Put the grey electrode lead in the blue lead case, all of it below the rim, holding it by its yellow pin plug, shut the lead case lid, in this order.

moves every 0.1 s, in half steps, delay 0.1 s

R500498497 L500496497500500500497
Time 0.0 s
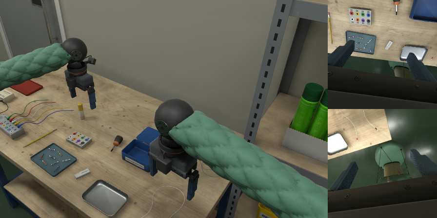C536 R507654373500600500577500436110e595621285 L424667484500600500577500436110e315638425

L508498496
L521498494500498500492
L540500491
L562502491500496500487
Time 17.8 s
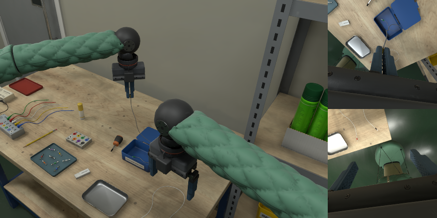C536 R507654373500600500577500436110e594620285 L472655474500600500599500513004e353612430

L519554479500532500500e518524519
L520552478500536500500e522526520
L524548476500540500500e525524520
L524550476500542500500e528524520
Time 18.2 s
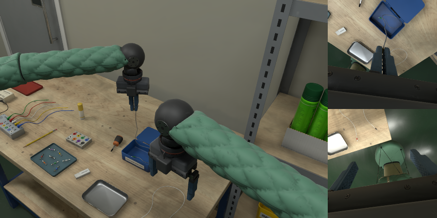C536 R507654373500600500577500436110e594620285 L476668470500600500599500485004e355618434

L522552476500542500500e523524519
L517556475500542500500e519530521
L512552479501542498500e516528518
L511556480500542500500e516528518
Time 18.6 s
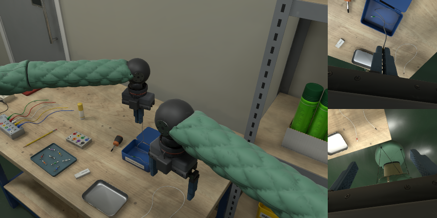C536 R507654373500600500577500436110e594620285 L480680466500600500590500456004e356623437

L511552486500540500500e521528519
L513548493500538500500e523528519
L514544501498536499500e525526517
L513544506500530500500
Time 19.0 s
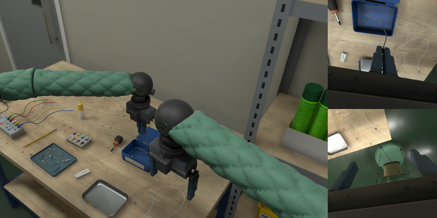C536 R507655373500600500577500436110e594620285 L482690464500600500576500435004e358626439

L508544509500522500500
L504544508501516498500
L498548509501512498500
L494550511e514522511
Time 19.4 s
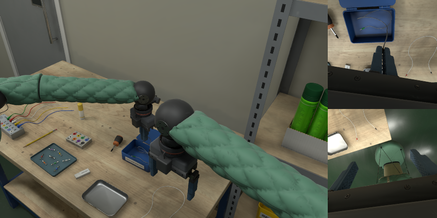C536 R507654373500600500577500436110e594620285 L484701467500600500564500424004e360633442

L490558512500504500500e511524512
L484562513e508530512
L479568514e503536513
L475570518e498536512
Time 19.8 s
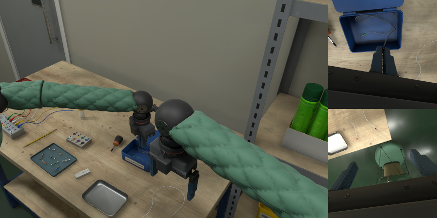C536 R507655373500600500577500436110e594620285 L481713470500600500563500422004e359636443

L474566523
L473562527e499548514
L475556528e495562516
L477548525
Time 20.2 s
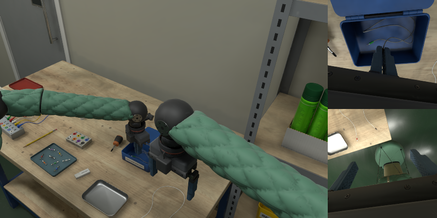C536 R507654373500600500577500436110e594620285 L476727475500600500563500422004e356644445

L483534517
L488520508
L492510501
L493506499
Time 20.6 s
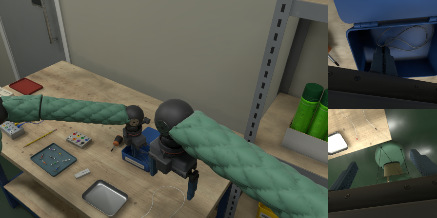C536 R507654373500600500577500436110e594620285 L473735479500600500563500422004e353651446

hold
hold
hold
hold
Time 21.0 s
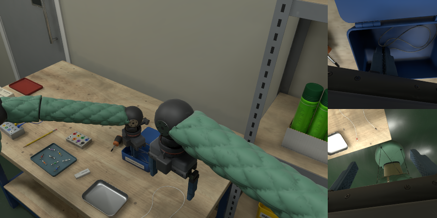C536 R507654373500600500577500436110e594620285 L472736479500600500563500422004e352651446

hold
L500496497500500500510
hold
hold
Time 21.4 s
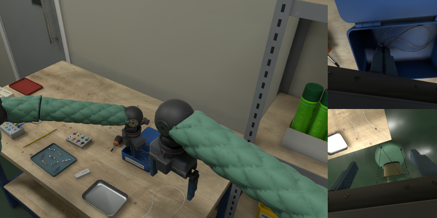C536 R507654373500600500577500436110e594620285 L472736479500600500563500422013e352651446

hold
hold
L500486497
L500470497
